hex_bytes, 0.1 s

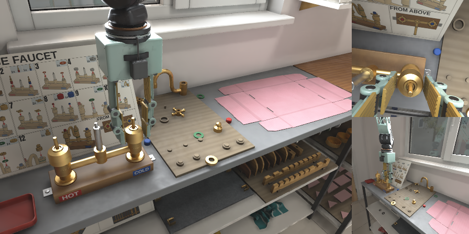R -88 403 529, 0 100 0, 88 0 48, 54. Camera 1303, 3 56 83, 100 -5 0

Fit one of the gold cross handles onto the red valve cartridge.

8008017F1800800800A54
